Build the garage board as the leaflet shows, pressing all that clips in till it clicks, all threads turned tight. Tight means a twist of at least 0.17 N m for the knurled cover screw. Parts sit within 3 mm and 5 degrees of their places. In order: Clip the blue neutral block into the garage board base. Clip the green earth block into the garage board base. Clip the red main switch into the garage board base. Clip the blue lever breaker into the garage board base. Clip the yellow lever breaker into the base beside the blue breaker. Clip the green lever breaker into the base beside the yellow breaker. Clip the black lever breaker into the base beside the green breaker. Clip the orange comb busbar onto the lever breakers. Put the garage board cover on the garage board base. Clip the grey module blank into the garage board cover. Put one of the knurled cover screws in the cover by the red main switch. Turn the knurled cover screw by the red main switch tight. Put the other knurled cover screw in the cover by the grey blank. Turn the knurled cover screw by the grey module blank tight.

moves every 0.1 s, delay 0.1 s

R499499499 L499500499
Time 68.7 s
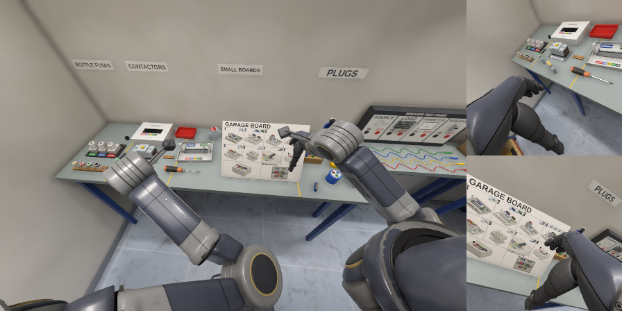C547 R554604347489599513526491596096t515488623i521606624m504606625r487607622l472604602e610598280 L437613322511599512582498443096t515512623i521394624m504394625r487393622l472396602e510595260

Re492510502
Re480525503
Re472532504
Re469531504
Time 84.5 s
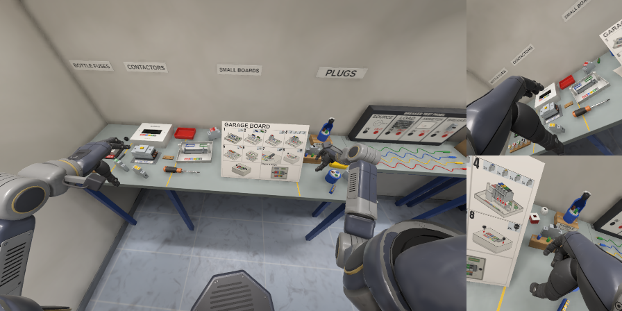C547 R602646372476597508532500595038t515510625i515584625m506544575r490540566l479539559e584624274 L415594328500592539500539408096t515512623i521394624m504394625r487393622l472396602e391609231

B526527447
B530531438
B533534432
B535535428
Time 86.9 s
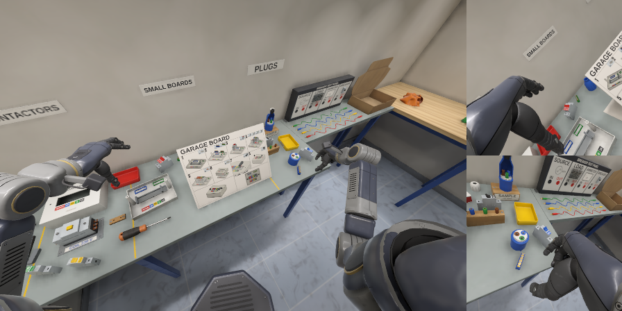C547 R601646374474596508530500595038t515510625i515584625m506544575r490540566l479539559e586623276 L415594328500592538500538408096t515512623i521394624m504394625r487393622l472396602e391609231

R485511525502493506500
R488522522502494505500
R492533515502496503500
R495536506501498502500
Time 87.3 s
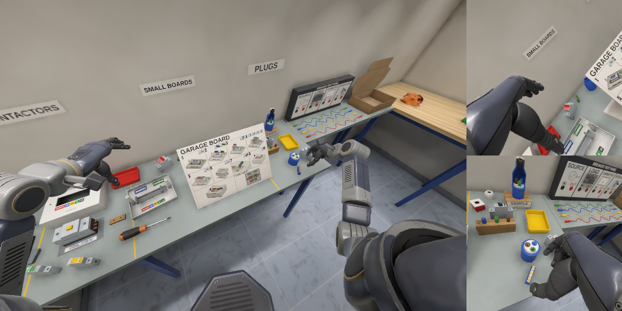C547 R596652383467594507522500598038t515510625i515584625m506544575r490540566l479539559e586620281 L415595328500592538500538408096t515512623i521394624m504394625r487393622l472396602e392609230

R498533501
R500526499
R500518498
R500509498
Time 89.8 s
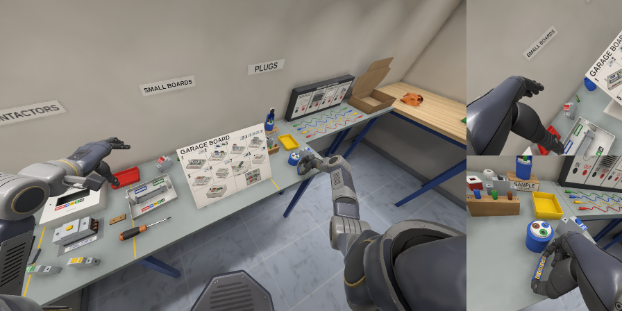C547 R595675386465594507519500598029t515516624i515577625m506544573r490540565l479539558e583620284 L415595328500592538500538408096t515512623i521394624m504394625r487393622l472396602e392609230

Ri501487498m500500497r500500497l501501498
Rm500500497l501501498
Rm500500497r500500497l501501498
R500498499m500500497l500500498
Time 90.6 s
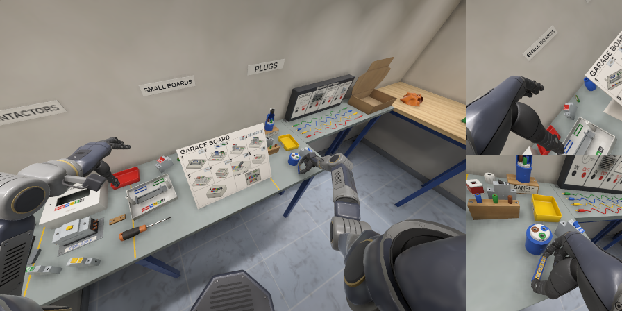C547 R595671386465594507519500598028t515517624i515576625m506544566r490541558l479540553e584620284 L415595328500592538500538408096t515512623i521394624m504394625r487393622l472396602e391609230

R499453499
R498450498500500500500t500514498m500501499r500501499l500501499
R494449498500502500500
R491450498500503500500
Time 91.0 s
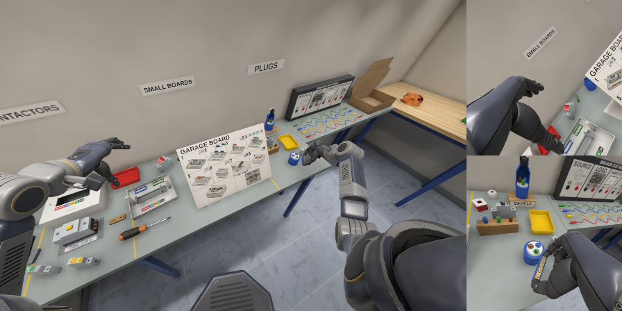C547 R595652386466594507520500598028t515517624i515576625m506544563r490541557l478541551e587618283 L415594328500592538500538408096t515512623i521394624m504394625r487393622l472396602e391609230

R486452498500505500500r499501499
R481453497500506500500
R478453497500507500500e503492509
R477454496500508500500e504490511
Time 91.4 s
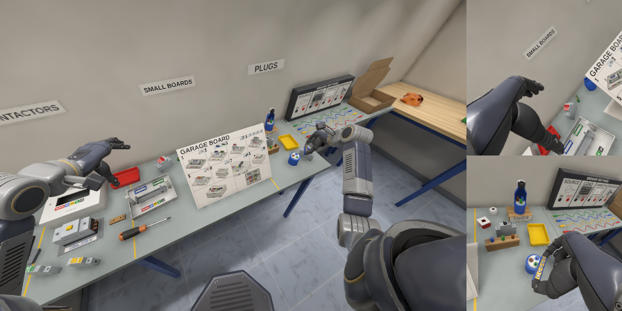C547 R589631385467594510527499596028t515517624i515576625m506545563r490542556l478542551e588617285 L415594328500592538500538408096t515512623i521394624m504394625r487393622l472396602e391609230

R477455496499508500500
R478455497500508501500
R479458497500507501500
R481464497500506500500
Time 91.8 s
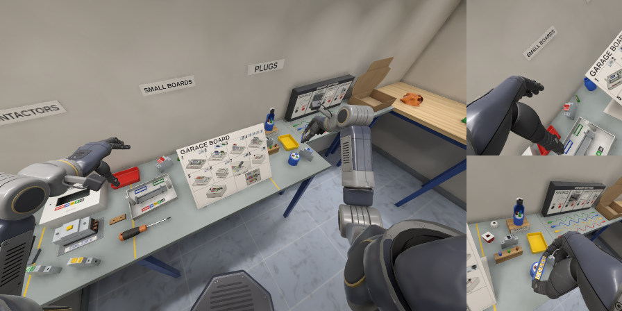C547 R578609384468594515540499592028t515517624i515576625m506545563r490542556l478542551e589610293 L415595328500592538500538408096t515512623i521394624m504394625r487393622l472396602e392609230

R486472497500504500500
R491480497500503500500
R496489498
hold
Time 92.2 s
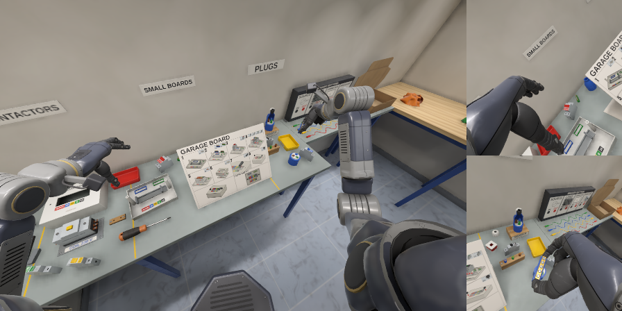C547 R573599384469594516545499589028t515517624i515576625m506545563r490542556l478542551e588607298 L415595328500592538500538408096t515512623i521394624m504394625r487393622l472396602e392609230

R500500499
hold
hold
hold
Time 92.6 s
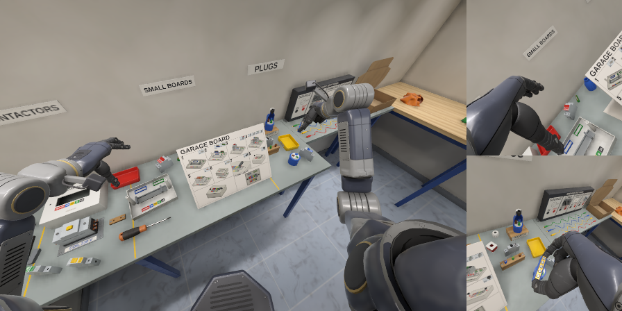C547 R572598384469594516546499589028t515517624i515576625m506545563r490542556l478542551e588606298 L415595328500592538500538408096t515512623i521394624m504394625r487393622l472396602e392609230

R500499499 B500503502
B501510506
B502521512
B502532518
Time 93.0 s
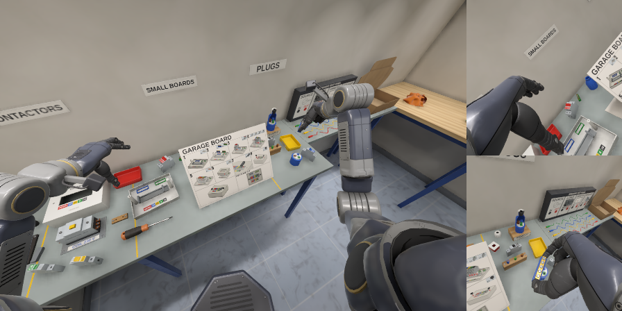C547 R572598384468593516545500589028t515517624i515576625m506545563r490542556l478542551e586606298 L415594328499592538500538408096t515512623i521394624m504394625r487393622l472396602e389609230

B503542524
B503550529
B504556532
B504560535
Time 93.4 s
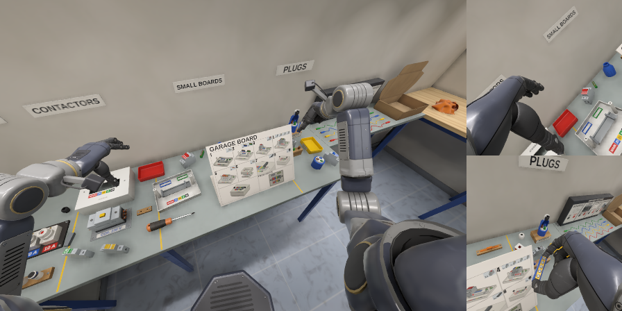C547 R572598383469594516545500589028t515517624i515576625m506545563r490542556l478542551e592606297 L415595328500592538500538408096t515512623i521394624m504394625r487393622l472396602e394609231

B504562536
B503563537
B503562536
B503558534
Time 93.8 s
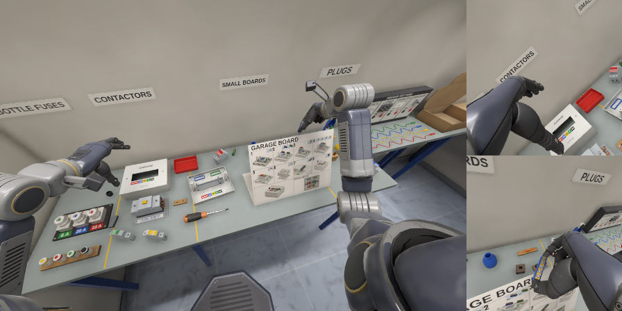C547 R572598383469594516545500589028t515517624i515576625m506545563r490542556l478542551e593606297 L415595328500592538500538408096t515512623i521394624m504394625r487393622l472396602e395609232

B503552530
B503545526
B503536521
B502526515
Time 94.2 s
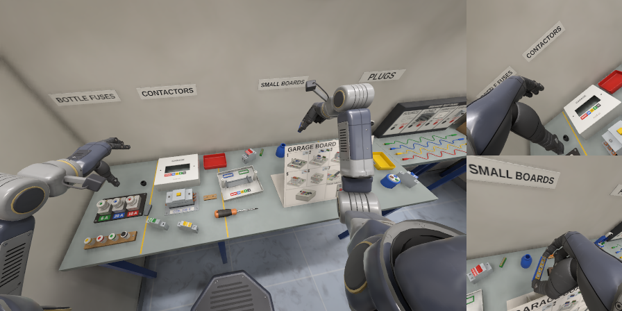C547 R573598384470594516545499589028t515517624i515576625m506545563r490542556l478542551e592606298 L416595328500592538500538408096t515512623i521394624m504394625r487393622l472396602e395609231

B501515509
hold
hold
hold
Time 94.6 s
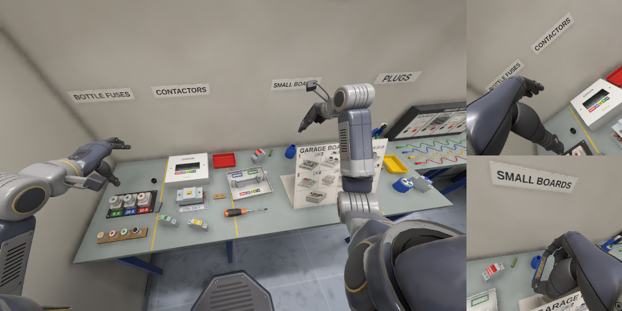C547 R573598384469594516546499589028t515517624i515576625m506545563r490542556l478542551e590606298 L416595328500592538500538408096t515512623i521394624m504394625r487393622l472396602e393609231

hold
R497499499500500500500
hold
hold
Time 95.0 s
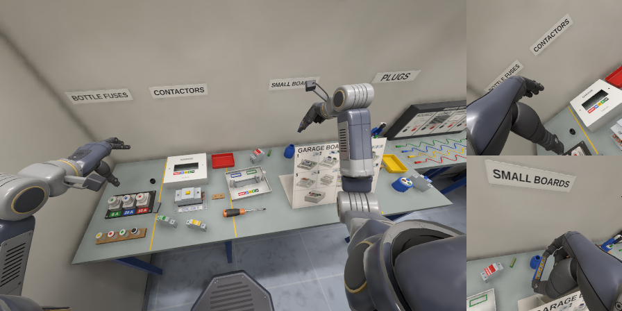C547 R572598384469594516546500589028t515517624i515576625m506545563r490542556l478542551e588606298 L415595328500592538500538408096t515512623i521394624m504394625r487393622l472396602e391609230

hold
hold
R493505498500503500500
R483511497500506500500
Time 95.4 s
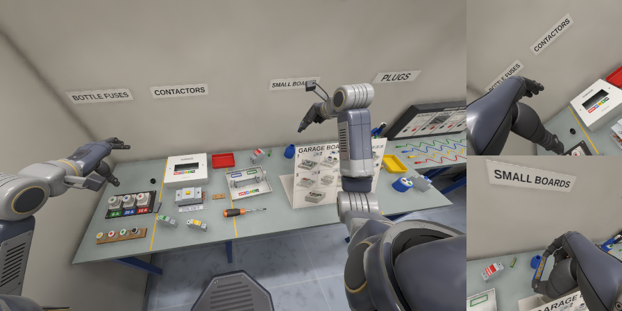C547 R572598384469594517546500589028t515517624i515576625m506545563r490542556l478542551e588606298 L415595328500592538500538408096t515512623i521394624m504394625r487393622l472396602e391609230

R473517496501509500500
R466521495501512500500
R461525494500514500500
R459527494500515500500
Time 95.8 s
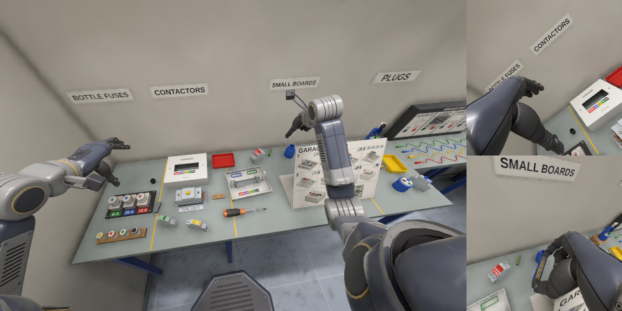C547 R560607382472593522559499581028t515517624i515576625m506545563r490542556l478542551e582612297 L415595328500592538500538408096t515512623i521394624m504394625r487393622l472396602e392609230

R458528494501516500500
R458529494501516500500e477508500
R458529495501515500500
R459528495500515501500
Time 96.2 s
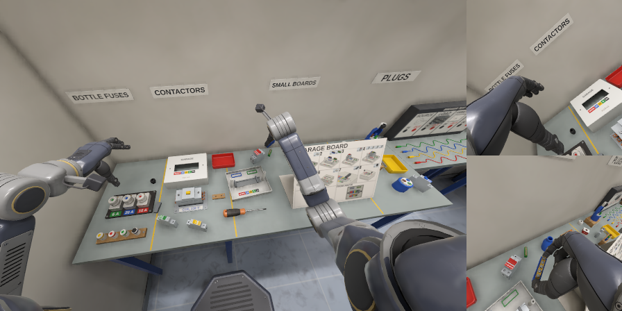C547 R541620381478593529576499564028t515517624i515576625m506545563r490542556l478542551e571618296 L415595328500592538500538408096t515512623i521394624m504394625r487393622l472396602e392609230

R458528494500516501500
R458528494501516500500
R458528495501515500500
R460528495501515501500
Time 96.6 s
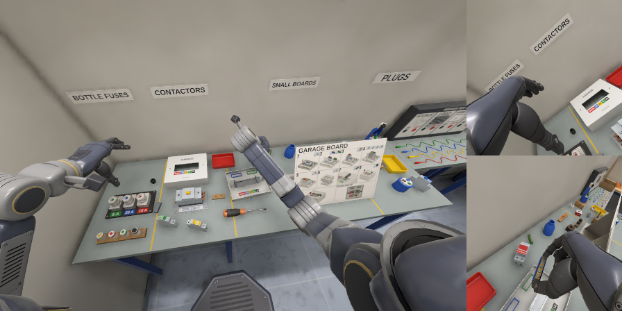C547 R523632379485593534589498545028t515517624i515576625m506545563r490542556l478542551e559619298 L415595328500592538500538408096t515512623i521394624m504394625r487393622l472396602e392609230

R464532495501514501500e471493508
R470537496501512501500
R481541497500508501500
R490542498500504501500
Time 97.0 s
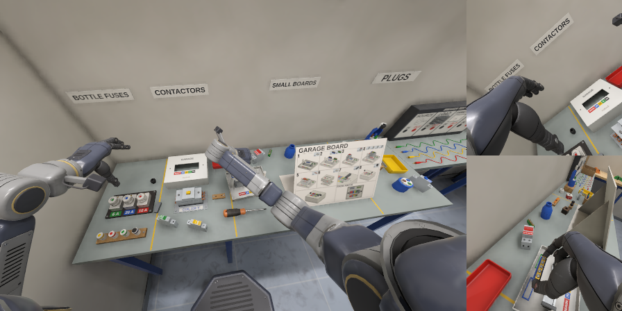C547 R508648377491592537596499527028t515517624i515576625m506545563r490542556l478542551e546616301 L415595328500592538500538408096t515512623i521394624m504394625r487393622l472396602e392609230

R497541498
R501537498
R502529499
R501520499
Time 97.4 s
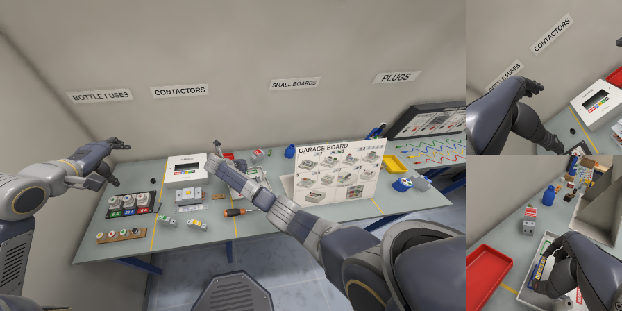C547 R507665377491592537597499524028t515517624i515576625m506545563r490542556l478542551e542618298 L415595328500592538500538408096t515512623i521394624m504394625r487393622l472396602e392609230

R501510499
hold
hold
hold
R501499499
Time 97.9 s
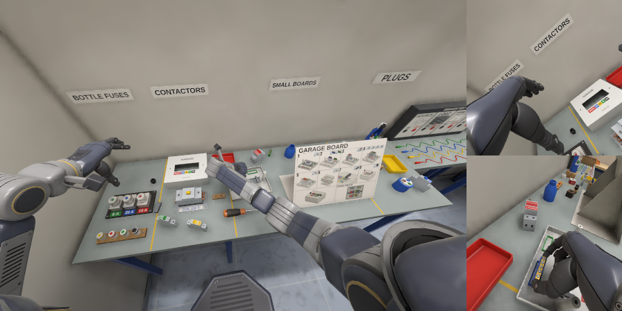C547 R507669377491592537597499525028t515517624i515576625m506545563r490542556l478542551e541618297 L415595328500592538500538408096t515512623i521394624m504394625r487393622l472396602e392609230

hold
R501502501
R501505502500501499500
R501505501
R501504499
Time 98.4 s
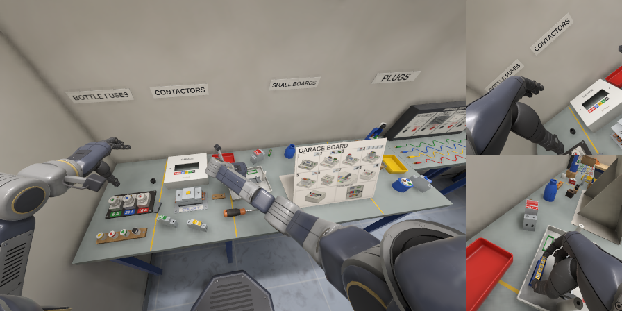C547 R507671378492592537597498524028t515517624i515576625m506545563r490542556l478542551e540618298 L415595328500592538500538408096t515512623i521394624m504394625r487393622l472396602e392609230

R501505498
R501504499
R501502499
hold
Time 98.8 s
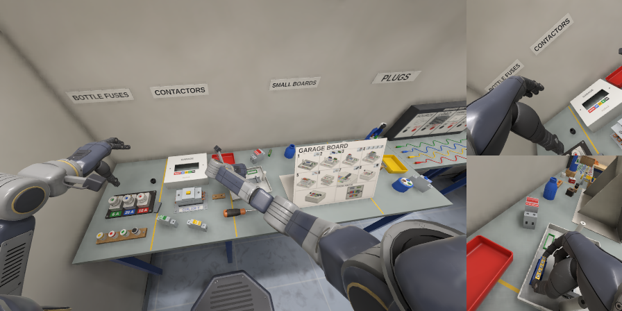C547 R507673378492592537597498524028t515517624i515576625m506545563r490542556l478542551e539618298 L415595328500592538500538408096t515512623i521394624m504394625r487393622l472396602e392609230

hold
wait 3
R502499499
Rt502514498r500501500
hold
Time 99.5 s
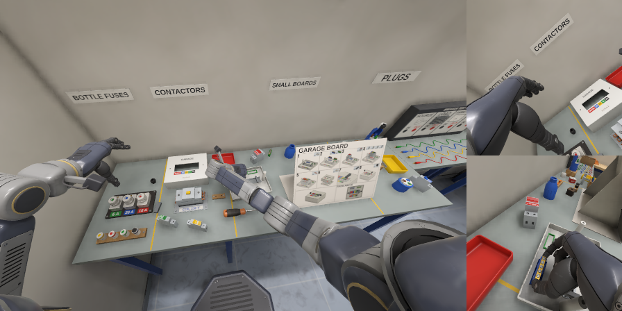C547 R507673378492592537597499524028t515517624i515576625m506545563r490543556l478542551e540618298 L415595328500592538500538408096t515512623i521394624m504394625r487393622l472396602e392609230

hold
R501500499t502526494i503476495m500500501r500500501l501499501
R502501499t504541485i506461486
R502504498t505547480i507455481
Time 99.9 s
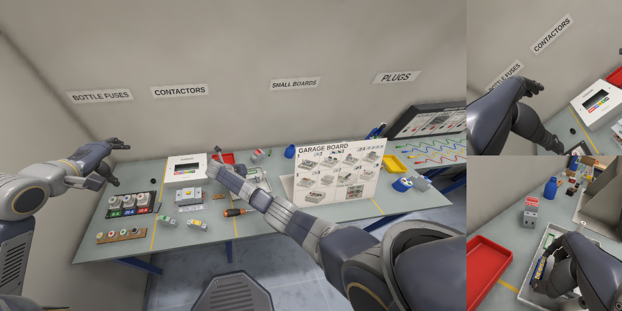C547 R507673378492592537597498524027t515518624i515575625m506545563r490543556l478541551e540618298 L415595328500592538500538408096t515512623i521394624m504394625r487393622l472396602e392609230

R502508497t505545482i507458483
R502510497t504545481i508457481
R503513496i508455480
R504515496t503545480i507453479r500500499
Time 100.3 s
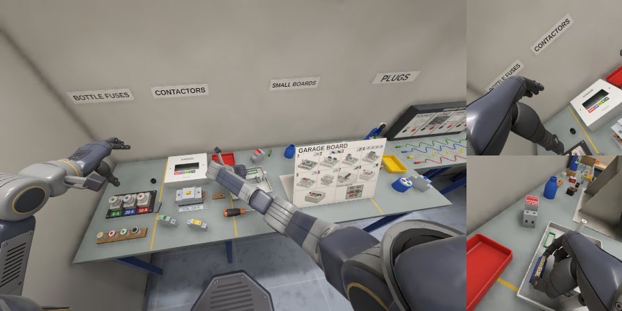C547 R507674378492592539597498524024t517521624i515575625m506545564r490543557l479541552e540618298 L415595328500592539500539408096t515512623i521394624m504394625r487393622l472396602e392609231

R504516496t504545480m500500499
R504516496t504546479i508452478l500501499
R505515497
R505509499
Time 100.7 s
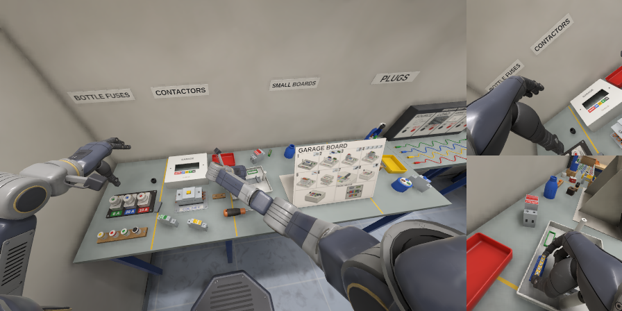C547 R507675378492592540597498524023t519523624i516577624m506545563r490543556l478542551e540618298 L416595329500592539500539408096t515512623i521394624m504394625r487393622l472396602e392609232

R504502500
R503497501
R503492501
R502491500t504546479i508450478
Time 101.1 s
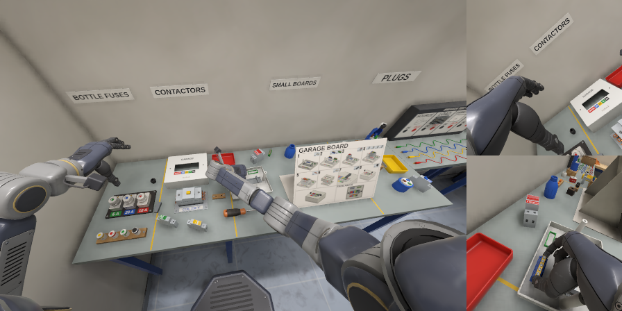C547 R507674377492593537597498524023t517523624i514577624m506545563r490543556l478542551e540618297 L416595328500592538500538408096t515512623i521394624m504394625r487393622l472396602e392609230

R501492499
hold
hold
R501499500t504543479i508448477
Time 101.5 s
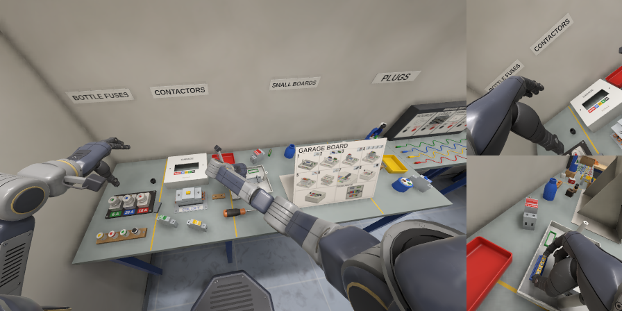C547 R507672378492592537597498524022t517525624i515578624m506545563r490543556l478542551e540618297 L415595328500592538500538408096t515512623i521394624m504394625r487393622l472396602e392609230

hold
hold
hold
Li499500500m500507500r500502500
Li497500500m500533494r500520501l501508504
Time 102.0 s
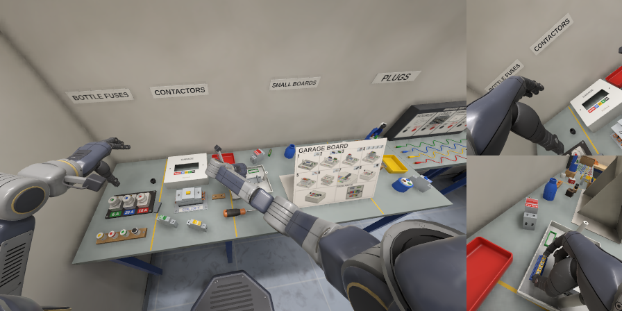C547 R507672378492592537597498523022t517525624i515579624m506545563r490543556l478542551e540618297 L415595328500592538500538408096t515512623i521394624m504394625r487393622l472396602e392609230

Li495500500m501555473r501551487l503537506
Li495500500m502551457r502562458l507561486
Lm502528461r502542447l506553460
Lm501508478r502515462l505527456
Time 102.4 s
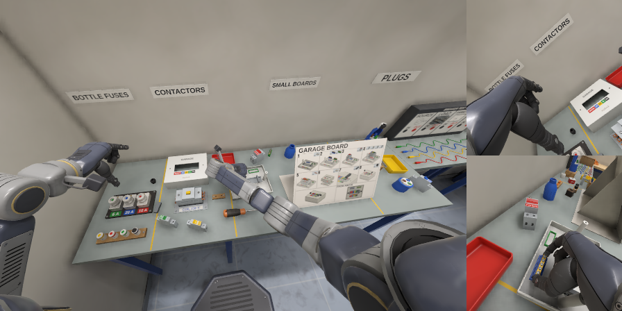C547 R507672378492592537597498524022t517525624i515579624m506545563r490543556l478542551e540618297 L415595328500592538500538408073t515512623i516395624m505453591r489455595l476448600e392609230

Lm500503492l501504474
Lm500500494l500500491
Lm500500496r500500498
R501501499t502526491i504468492 L503502502t500493502i500510502r500500497l500500496
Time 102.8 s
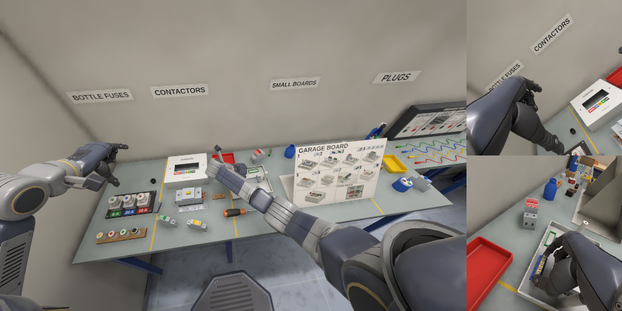C547 R507672378492592537597498524022t517525624i515579624m506545563r490543556l478542551e540618297 L415595328500592538500538408072t515512623i515395624m506457576r490460569l479461563e392609230

R501504499t500502500i500497500 L507508508499500502500t500488502
R501504499t500499500i500502500 L513515516498500503500t500489501i500509501
Rt500499500i500504500 L519523525498500503500t500496500i500505500
R502494499t500498499i500504500e503498504 L522528530498501503500t500498499i500504500
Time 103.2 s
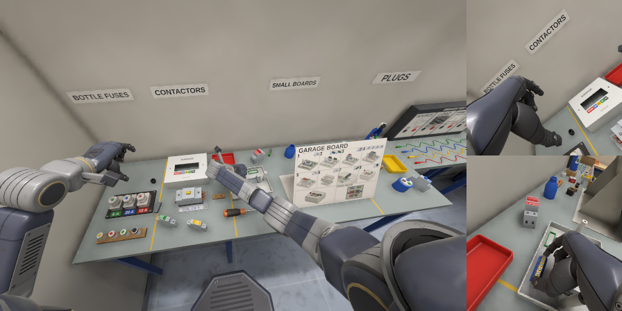C547 R507674378492592537597499524026t517521624i514580624m506545563r490543556l478542551e539618297 L419600333498593537499537407055t515501625i515405626m506457574r490460566l479461560e392610234

R502482499t500491499i500507500m500499502r500499502l500499501 L524530533498501503500i499500500
R502470499t499485500i500507501m500499506l500498504 L524531533499501503500t500489501i500511501m500500499r500499499l500499499
R502460499t499489501i501503501m500498507r500498506l501497504 L522529530500502502500t500498500i500501500m501500500r500499500l500499500e509505522
R503454497500498499500t499495501i501498501m500499507r500499504l501499505 L518524525500502500500t500488500i501511500m500500499r500500499l500500499
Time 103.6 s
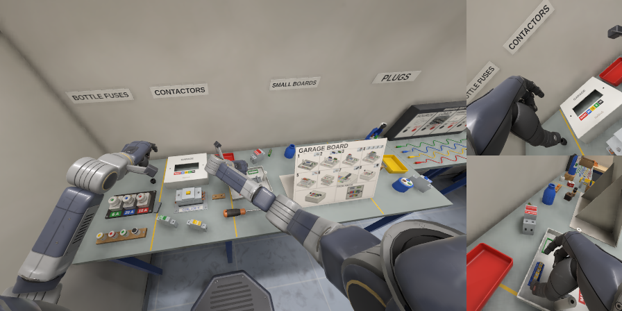C547 R507664377492592537597499524040t516511624i514588625m506543567r490542558l478540553e541617298 L428613348494594534496534406046t515496625i515412626m506457574r490460566l479461559e396613245

R507451495500495497500t499500500i500496500m500500505 L513517518t500503499i500495499m500500501r500500501l500500501
R512454492500490496500m500501504r500500502l500500503 L509511511
R517462490500486494500r500500502
R519471489500484493500r500500502l500500502e526506493 L502500500i500498500
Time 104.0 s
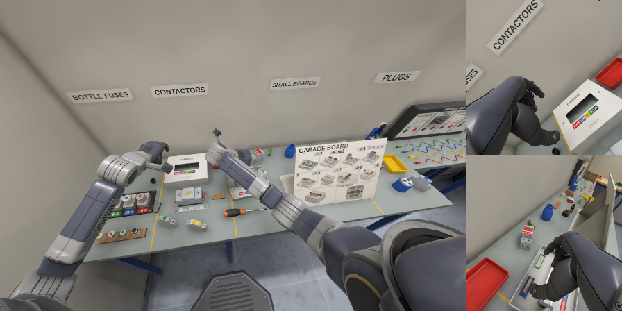C547 R511644375492593537594494534040t515509624i515584625m506543573r490541562l478539558e546617299 L433620355495594534495533406048t516496624i515410625m506457575r490460566l478461560e399614251

R520476489501483493500r500500502 Ll500500499
R520480488501483493500r500500502
R519481488500483493500
R519480489500484493500r500500501
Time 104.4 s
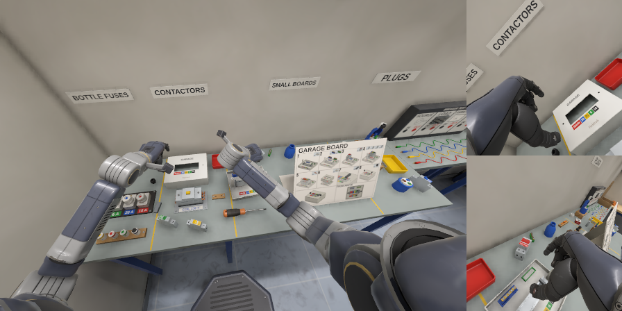C547 R519634371493593536581484557040t515509624i515584625m506544574r490541565l478540559e557621294 L433621356495594534495534406050t515497624i515409625m506457575r490460566l478461559e399614251

R519480489501484494500
R520480488501483494500
R520480488501483494500e521504485
R519480489501483494500
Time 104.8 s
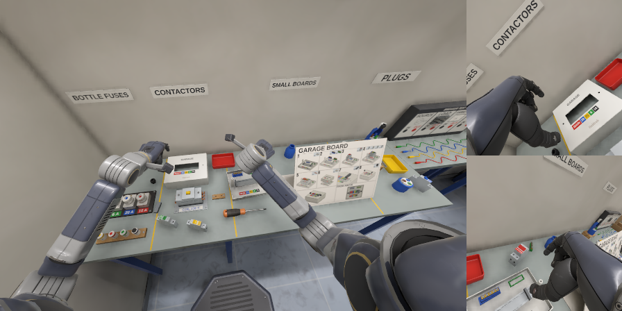C547 R527625366493593535562477575040t515509624i515584625m506544574r490541565l478540559e566625287 L433621356495594534495534406050t515497624i515409625m506457575r490460566l478461559e399614251

R519480489501483494500
R519480488501483494500
R520480488502483494500
R520480488502483494500
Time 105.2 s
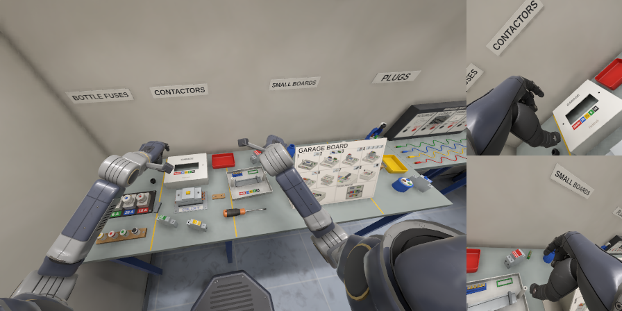C547 R536615361492593535535469588040t515509624i515584625m506544574r490541566l478540559e575626278 L433620356495594534495534406050t515497624i515409625m506457575r490460566l478461559e399614251

R520480488502483494500
R520480488502483494500
R520480488502483495500e519495491
R519480488502483495500e521493493
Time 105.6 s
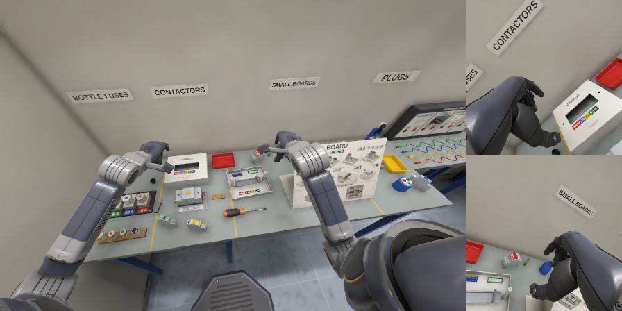C547 R544607356492593536512465593040t515509624i515584625m506544574r490541566l478540559e579626274 L433620356495594534495534406050t515497624i515409625m506457575r490460566l478461559e399614251

R519480489502483495500e521491493
R519480489502483495500e521490495
R518482489502485495500e520490496
R514485491502487496500
